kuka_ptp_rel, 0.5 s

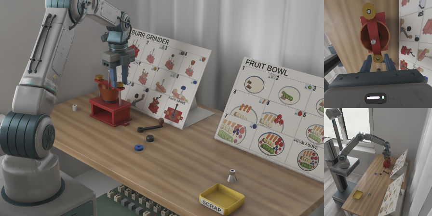R joints -30 40 -5 77 4 62 117, 599 269 160, 0 0 -100, 100 -5 0, 37. Torso joints 496. Camera -546 -1069 858, 65 64 -41, 70 -71 1

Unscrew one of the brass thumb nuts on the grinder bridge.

PTP_REL {A1 -0.14, A2 -0.08, A3 -0.18, A4 0.05, A5 0.17, A6 0.05, A7 1.35}
GRIP(19.0)
